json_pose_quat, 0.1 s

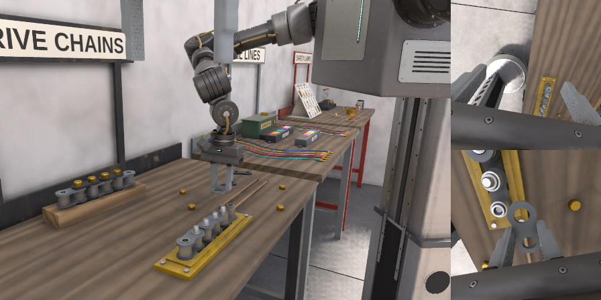R 370 -159 98, 0 0 -100, 87 -49 0, 32. L 481 380 448, -1 0 -100, 77 -64 0, 110. Base. Camera 470 760 440, -11 -96 -25, -99 11 3
{"right": {"position": [0.370, -0.159, 0.098], "rotation": [0.000, -0.864, -0.503, -0.002], "gripper": 0.032}, "left": {"position": [0.481, 0.380, 0.448], "rotation": [0.000, -0.906, -0.422, 0.003], "gripper": 0.110}, "base": [0.000, 0.000, 0.000]}

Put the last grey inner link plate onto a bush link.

{"right": {"position": [0.364, -0.117, 0.099], "rotation": [0.000, -0.879, -0.477, -0.002], "gripper": 0.000}}
